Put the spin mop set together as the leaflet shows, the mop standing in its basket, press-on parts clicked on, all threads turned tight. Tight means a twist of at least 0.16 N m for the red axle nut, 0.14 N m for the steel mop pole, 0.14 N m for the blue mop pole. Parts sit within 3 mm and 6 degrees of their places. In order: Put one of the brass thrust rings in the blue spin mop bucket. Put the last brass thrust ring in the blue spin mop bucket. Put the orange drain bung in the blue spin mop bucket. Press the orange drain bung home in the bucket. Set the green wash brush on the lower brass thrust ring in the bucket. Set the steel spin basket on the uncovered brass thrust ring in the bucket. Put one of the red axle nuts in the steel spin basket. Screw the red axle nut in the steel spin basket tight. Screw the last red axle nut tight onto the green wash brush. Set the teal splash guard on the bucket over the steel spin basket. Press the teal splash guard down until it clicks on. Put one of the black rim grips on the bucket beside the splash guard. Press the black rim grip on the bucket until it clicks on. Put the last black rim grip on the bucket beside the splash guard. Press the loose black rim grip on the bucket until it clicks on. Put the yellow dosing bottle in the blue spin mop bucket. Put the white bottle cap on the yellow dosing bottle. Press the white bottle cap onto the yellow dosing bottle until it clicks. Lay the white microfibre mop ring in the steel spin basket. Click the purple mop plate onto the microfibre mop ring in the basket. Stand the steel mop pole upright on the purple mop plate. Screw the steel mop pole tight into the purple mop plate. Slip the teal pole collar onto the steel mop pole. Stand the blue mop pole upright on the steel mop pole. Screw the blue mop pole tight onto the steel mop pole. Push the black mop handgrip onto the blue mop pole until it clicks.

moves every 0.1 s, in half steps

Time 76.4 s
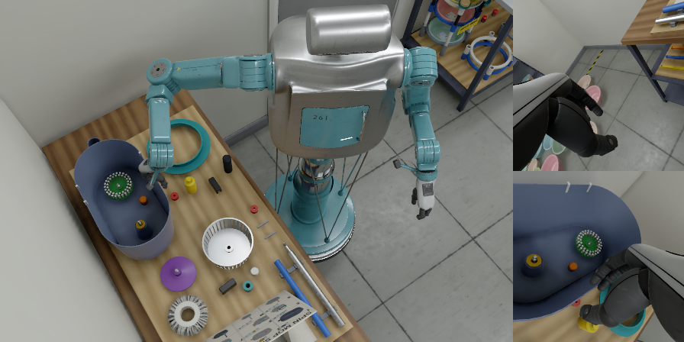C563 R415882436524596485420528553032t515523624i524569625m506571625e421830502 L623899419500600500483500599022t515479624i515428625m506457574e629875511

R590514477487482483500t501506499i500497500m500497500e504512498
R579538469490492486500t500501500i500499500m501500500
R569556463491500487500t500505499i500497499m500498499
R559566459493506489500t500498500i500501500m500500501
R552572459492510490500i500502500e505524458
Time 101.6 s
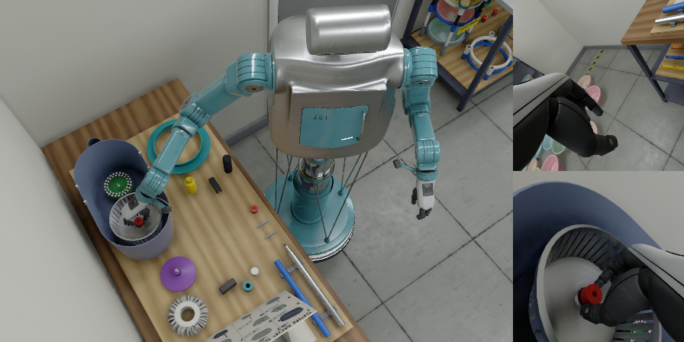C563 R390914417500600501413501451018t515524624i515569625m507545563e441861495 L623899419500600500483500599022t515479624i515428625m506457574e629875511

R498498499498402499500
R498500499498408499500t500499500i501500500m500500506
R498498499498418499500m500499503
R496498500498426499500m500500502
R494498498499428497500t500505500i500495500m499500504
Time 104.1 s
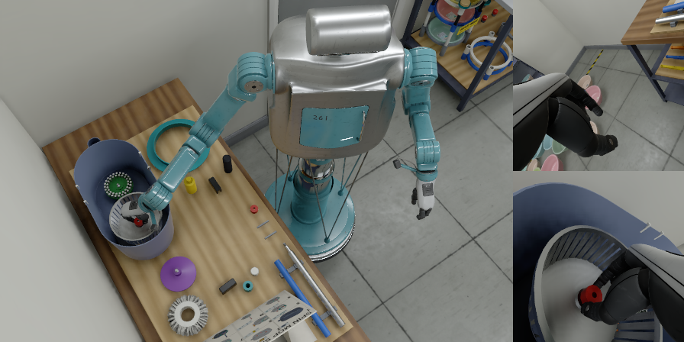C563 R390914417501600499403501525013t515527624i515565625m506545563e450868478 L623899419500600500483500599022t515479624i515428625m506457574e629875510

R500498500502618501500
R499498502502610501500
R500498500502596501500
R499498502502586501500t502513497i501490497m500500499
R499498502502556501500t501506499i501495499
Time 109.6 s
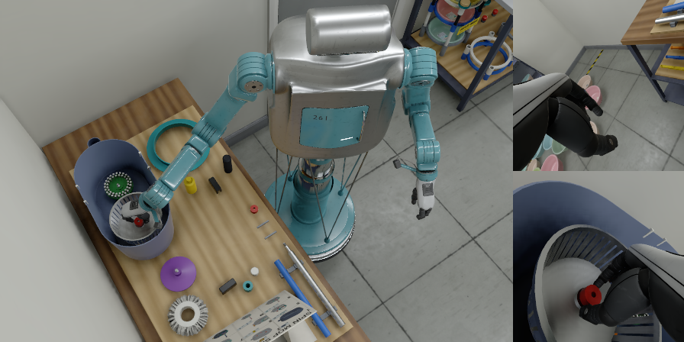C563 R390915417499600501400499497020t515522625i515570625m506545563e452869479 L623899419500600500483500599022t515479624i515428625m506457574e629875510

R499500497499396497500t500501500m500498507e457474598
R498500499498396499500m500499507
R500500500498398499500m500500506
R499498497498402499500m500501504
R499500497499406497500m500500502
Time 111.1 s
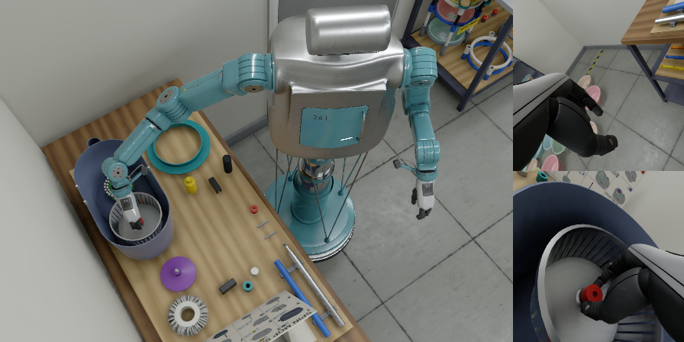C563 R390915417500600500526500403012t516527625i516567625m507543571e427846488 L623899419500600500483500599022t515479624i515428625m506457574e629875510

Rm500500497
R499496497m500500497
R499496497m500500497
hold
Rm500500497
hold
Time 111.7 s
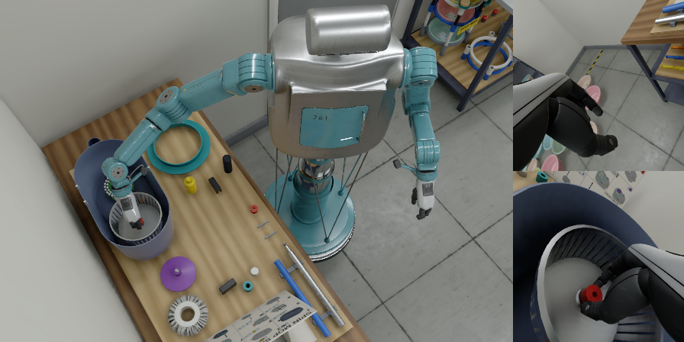C563 R390915416500600500526500403013t516527625i515566625m507543566e427846488 L623899419500600500483500599022t515479624i515428625m506457574e629875510

R499496497499504502500m500500497
R499498497502536501500
R501498498502570501500e525528558
R502498501499588502500m500501499e545550557
R500498500497592501500
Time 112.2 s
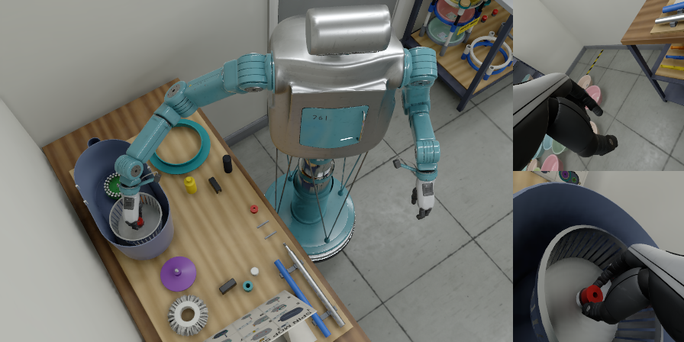C563 R390915416500600501476501403012t513527625i515566625m507544564e432851497 L623899419500600500483500599022t515479624i515428625m506457574e629875510

R498498499499590502500e547548516
R498498499500596500500
R498498499500606500500
R497498501499614502500t504515496m500501499
R499496502499618502500
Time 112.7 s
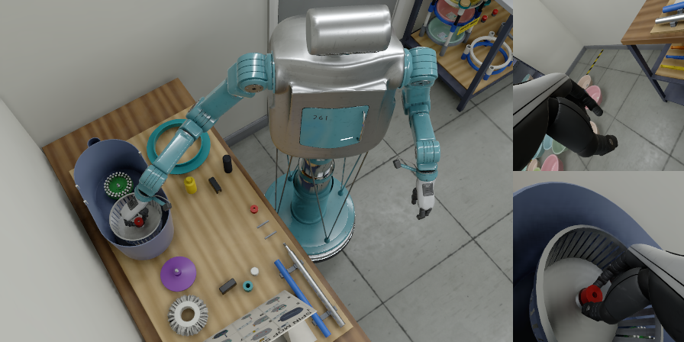C563 R390915417500600500407500462013t514527625i515566625m507545563e447866492 L623899419500600500483500599022t515479624i515428625m506457574e629875510

R500496500502620501500
R500498500502620501500
R500498500502620501500
R500498500502618501500
R500496500503610499500
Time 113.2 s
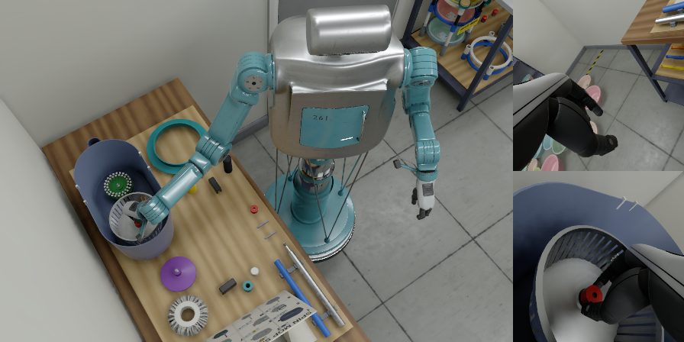C563 R390915416500600499423500564013t514527625i515566625m507545562e457867460 L623899419500600500483500599022t515479624i515428625m506457574e629875510

R500496500503596499500
R500496500500584500500t503514496i501490497
R502496501500554500500t502506499i501496499
R502496501501518498500t501500500i501500500
R500496500501474498500t500499500i500501500
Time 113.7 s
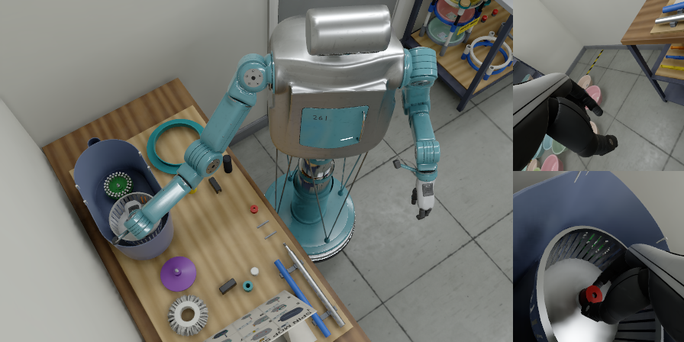C563 R390914416499600500461500592015t514526625i516567626m507545562e451852443 L623899419500600500483500599022t515479624i515428625m506457574e629875511

R500498500501436498500t500498500i500501500
R502502501501414498500t500498500i500502500e529576589
R502502501500404500500t499497500i500503500
R502502501500398500500t500497500
R503500499501398498500i500501500m500500501
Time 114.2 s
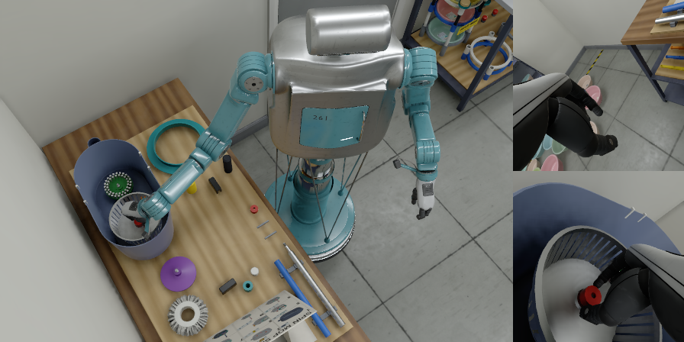C563 R390914417500600501406499533021t514522625i515571626m507545562e457869465 L623899419500600500483500599022t515479624i515428625m506457574e629875510

R501500498500398500500t500500499m500499505
R498500499498398499500m500499506e469496606
R498500499498398499500t501502500m500500506
R498500499499398497500m499500506
R498500499499398497500m499500505
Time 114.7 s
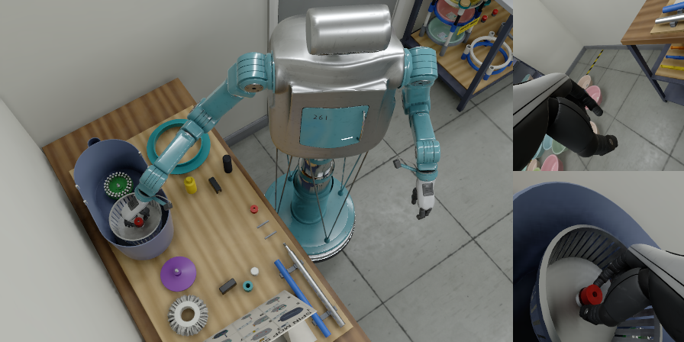C563 R390915416500600501418501443019t515523625i515570626m506544571e448867491 L623899419500600500483500599022t515479624i515428625m506457574e629875511

R498498499498398499500m500500502
R498500499498402499500m500500502
R497500501499408497500
R496498500499410497500t500505500i500496500m500499502e451452476
R496496500499410497500t500507500i500494500
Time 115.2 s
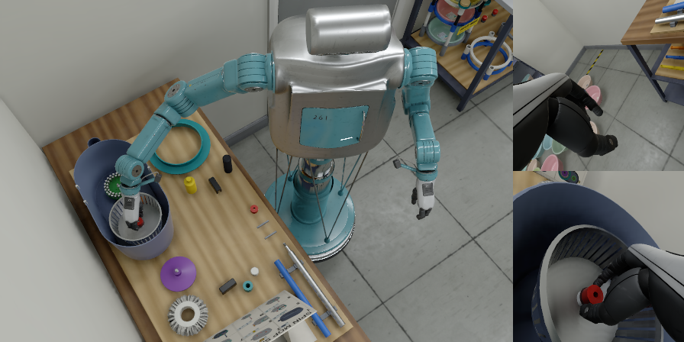C563 R390915417500600501492501400016t515525625i515569626m506543574e432851497 L623899419500600500483500599022t515479624i515428625m506457574e629875511

R497496498498412499500m500500501
R497496498497442501500t500503499i500497499
R499496497498476499500t500508498i501493498m500500499
Rt500513496i501489497m500500497
Rt500511497i501492498
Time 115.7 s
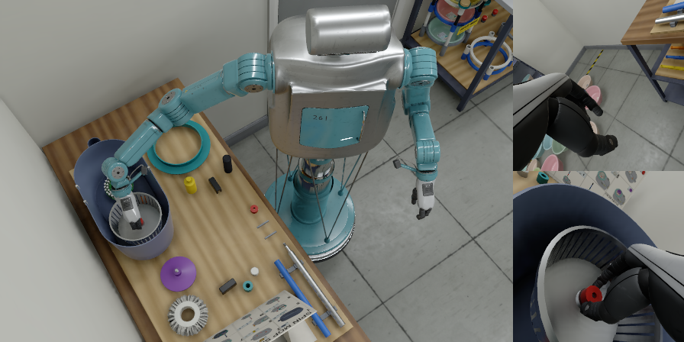C563 R390914416500600500527500404013t516527625i515566625m506544572e429848487 L623899419500600500483500599022t515479624i515428625m506457574e629875510

R498498499500506500500t499507498i500496499m500500497
R498500499500538500500m500500497
R501500498502574501500m500500497e528528560
R500500500499592502500m500500497e552554552
R498500499499596502500t502508498i501495499m500500497e562562530
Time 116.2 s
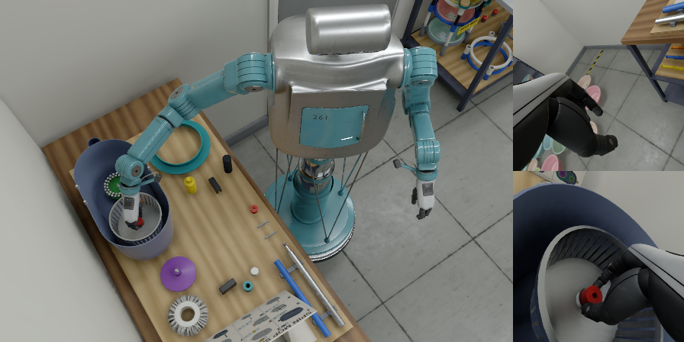C563 R390915416500600500474500403013t514526624i515566625m507544568e434854496 L623899419500600500483500599022t515479624i515428625m506457574e629875511

R498500499500598500500t502509498i501494498m500500497
R498500499500606500500t502510498i501492498m500500497
R498498499499614502500t502512498i501491498m500500497
R498498499499618502500t502513497i501490498m500501498
R498500499500620500500t502514496i501489497m500501498
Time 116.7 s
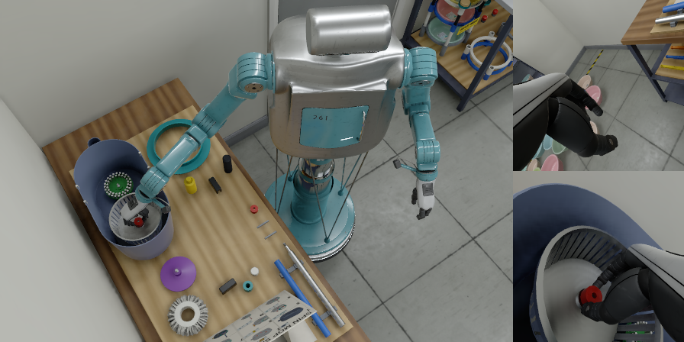C563 R390914416500600499405500470013t514527625i516566625m507544564e452870488 L623899419500600500483500599022t515479624i515428625m506457574e629875510

R500500500502620501500t502515496
R500500500502620501500
R500498500503620499500
R500498500503616499500
R500498500503602499500
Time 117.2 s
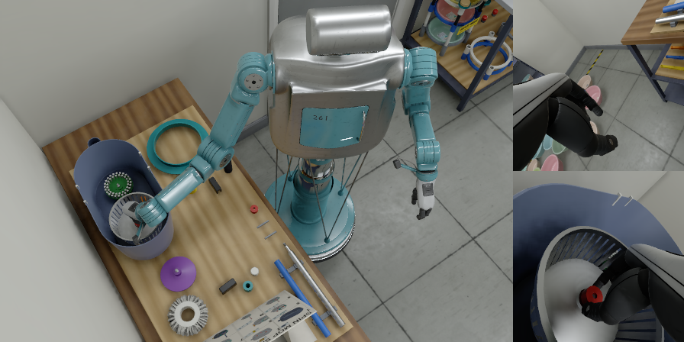C563 R390915416500600499428500570013t514527624i515566625m507545563e459866456 L623899419500600500483500599022t515479624i515428625m506457574e629875510

R500498500503588499500
R500498500503576499500t503511497i502492498
R502498501500544500500t501504499i500497499
R502498501500504500500t500499500i500501500
R500498500500460500500t500498500
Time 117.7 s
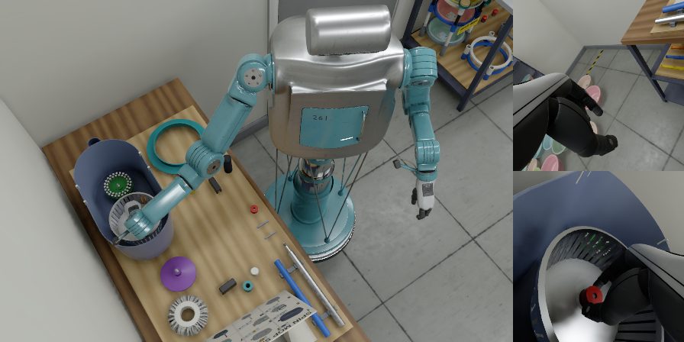C563 R390914416500600500458500591015t514526624i515567625m507545563e452852442 L623899419500600500483500599022t515479624i515428625m506457574e629875510

R500498500500428500500t500498500i500502500
R502500501501410498500t500498500i500502500
R502502501501402498500t500498500i500502500e521564601
R502502501500398500500
R500502500500398500500t500499500
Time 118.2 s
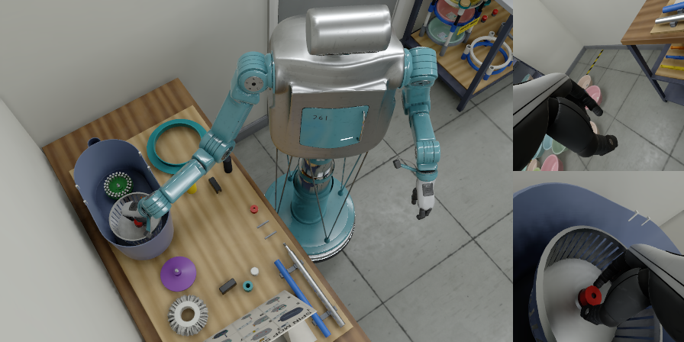C563 R390914417500600501404500528019t514523624i515570625m507545563e460870465 L623899419500600500483500599022t515479624i515428625m506457574e629875510

R500500500500398500500t501499500m500499505
R498498499498398499500t501500500m500499506
R498500499498398499500m500500507e452484598
R498500499498398499500m500500506
R498500499499398497500m500500502
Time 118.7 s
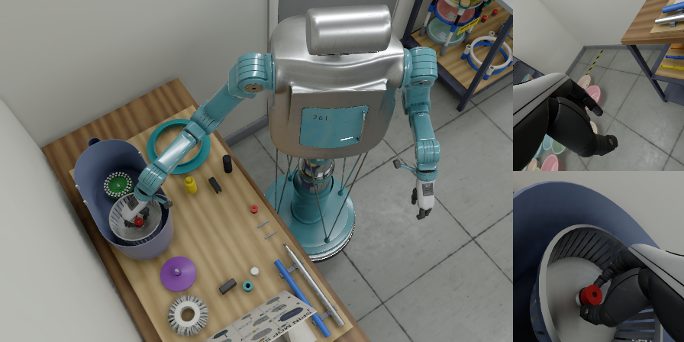C563 R390915416499600501421500438019t514523624i515570625m507544571e451869490 L623899419500600500483500599022t515479624i515428625m506457574e629875510

R498498499499398497500m500500502
R498498499499400497500m500500502
R497498498498402499500t500501500m500500503e438440496
R496498500498404499500t500505500i500495500
R496498500499404497500
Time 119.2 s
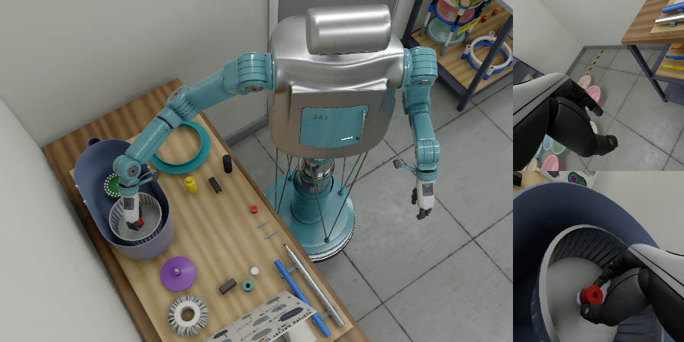C563 R390915417499600501501501400016t515525624i515569625m507543574e434854495 L623899419500600500483500599022t515479624i515428625m506457574e629875511

R497496498498424499500t500505500
R499496497498462499500t500502499
R500498500t500508498i501493498m500500499
Rt501511497i502491497m500500497
R500500500500500500500t501507499i501495499
Rt501506499i501495499m500500497
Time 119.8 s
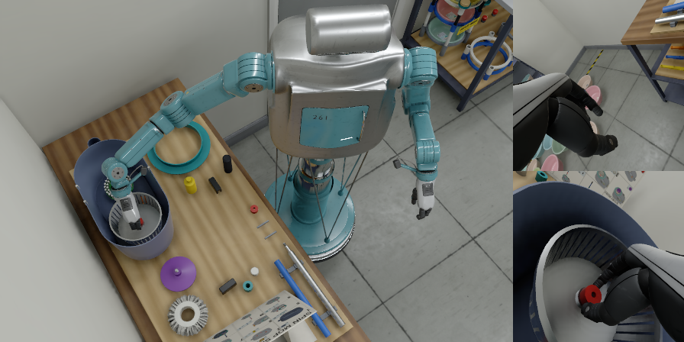C563 R390915416500600500526500403014t515526624i515567625m507544571e430850486 L623899419500600500483500599022t515479624i515428625m506457574e629875511

Rm500500497
R500500500500522500500m500500497
R503500499500562500500e537544547
R502500501500592500500m500500497e563568550
R500500500499604502500t503508498i501494498m500500497
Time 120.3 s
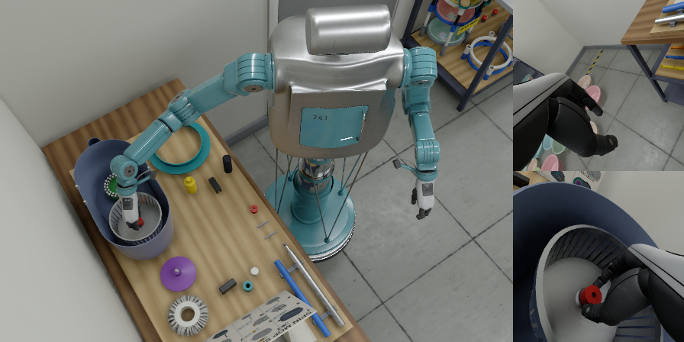C563 R390915416501600501488501401015t513526624i515567625m507544568e437857493 L623899419500600500483500599022t515479624i515428625m506457574e629875510

R500500500499606502500t503510498i501492498m500500497e569558511
R500500500499610502500t503511498i501490498m500501497
R500498500499616502500t503512497i501489497
R501498498499618502500t503513497i501488497
R501500498499620502500m500501499
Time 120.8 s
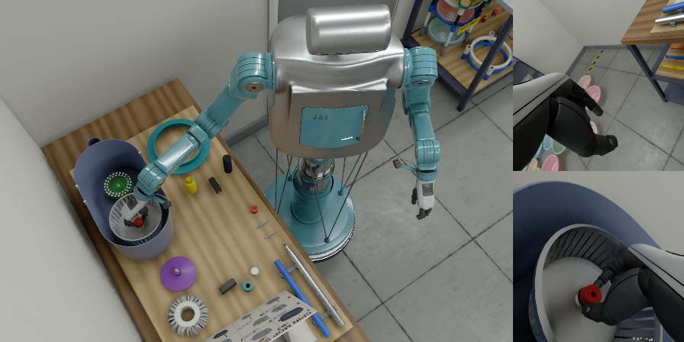C563 R390915417501600500409501458014t514527624i515567625m507545564e456872485 L623899419500600500483500599022t515479624i515428625m506457574e629875511

R499498497502620501500t504513497
R499498497502620501500
R499498497502620501500
R499498497502618501500
R499498497502604501500
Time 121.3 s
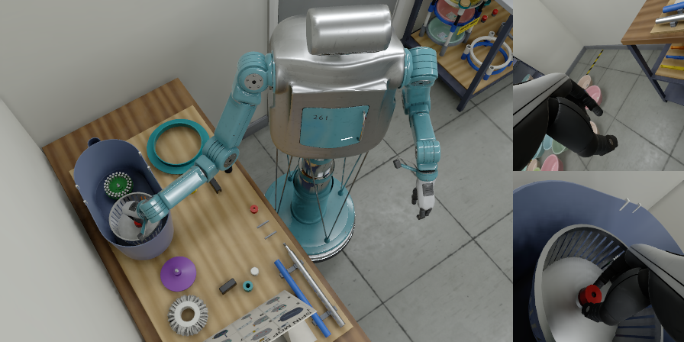C563 R390915417501600499421501561014t514526624i515567625m507545563e462866454 L623899419500600500483500599022t515479624i515428625m506457574e629875511

R498498499502588501500
R498498499502576501500t503511498i501490498
R498498499502548501500t502505499i501496499
R498498499502514501500t500499500i500501500
R497498501500470500500
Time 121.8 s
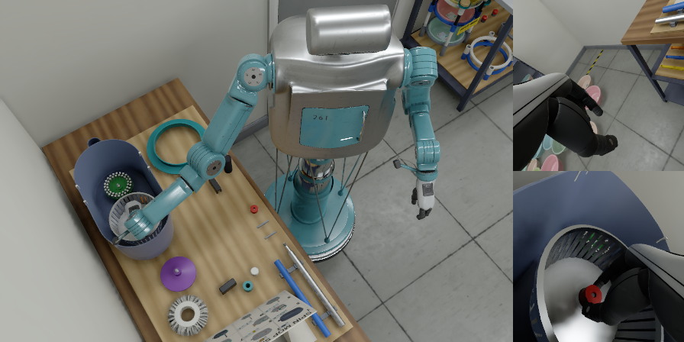C563 R390915416500600500463500593016t513526624i515568625m507545563e453852441 L623899419500600500483500599022t515479624i515428625m506457574e629875511

R497498501500434500500t500498500i500501500
R500500500500412500500i500501500e546582577
R500500500500402500500t500499500i500501500
R500500500500400500500
R500500500500398500500
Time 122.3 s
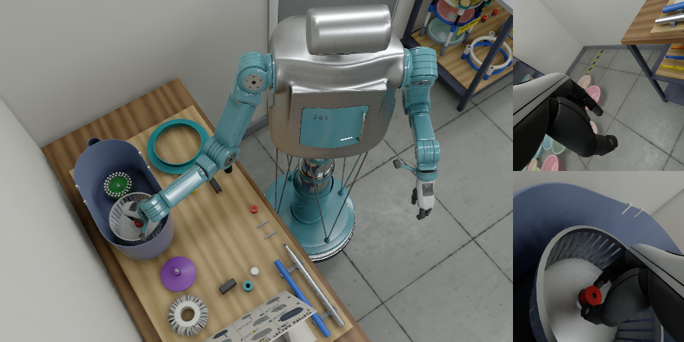C563 R390915417500600500409500540019t514523624i515569625m507545563e463870460 L623899419500600500483500599022t515479624i515428625m506457574e629875511

R500500500500398500500
R500500500500398500500t501500500m500499504e472512603
R498498499500398500500i500501500m500499506
R497498498498398499500
R497498498499398497500
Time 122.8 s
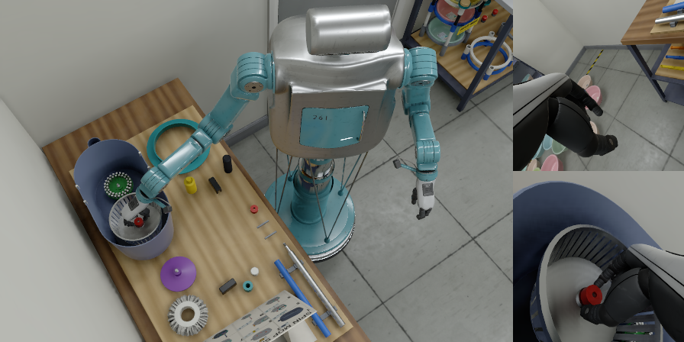C563 R390915416499600501414500449019t514523624i515570625m507544568e456872486 L623899419500600500483500599022t515479624i515428625m506457574e629875511

R498498499499398497500m500500502
R497500501499398497500t501500500m499500502
R496500500498400499500e428440509
R496498500498400499500t501505500i501495500m500499505
R497496498499398497500t500505500i500495500
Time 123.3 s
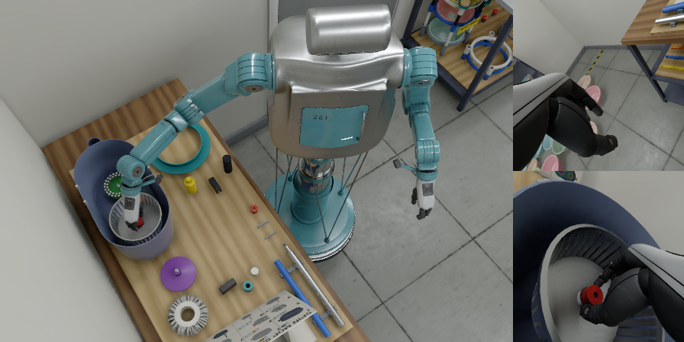C563 R390915417499600501490501401018t515524624i515570625m506544571e437857493 L623899419500600500483500599022t515479624i515428625m506457574e629875511

R497494498498420499500t500505500
R497494498497460498500t500501500i500499500
Rt500507498i501495499m500501499
Rt500512497i502490498m500500497
Rt500514496i502487496
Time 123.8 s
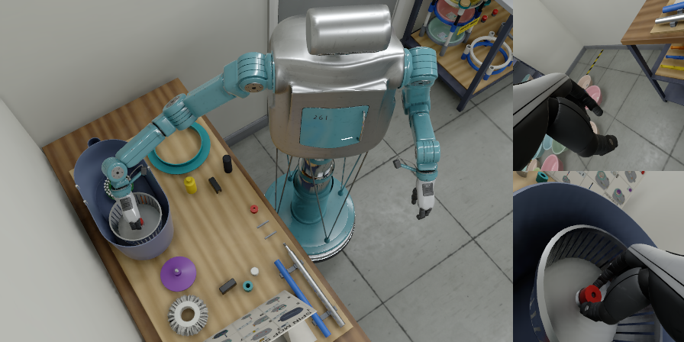C563 R390915416500600500526500404014t516526624i515567625m507544573e431852485 L623899419500600500483500599022t515479624i515428625m506457574e629875511

R501500498502524501500m500500497
R501502498502566501500t499515496i501487496m500500497e539544546
R500500500500596500500t500515496i501489497m500500497e562562551
R499500502499608502500m500500497
R499500502499610502500e572558506
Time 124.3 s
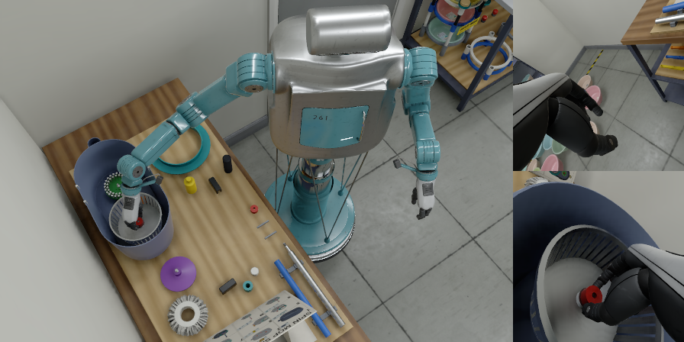C563 R390915416500600501467501406013t513527624i515566625m507543569e442862494 L623899419500600500483500599022t515479624i515428625m506457574e629875510

R499500502499612502500t504515496m500500497
R497500501499616502500
R499500502500620500500m500500497
R500500500500620500500
R500500500502620501500
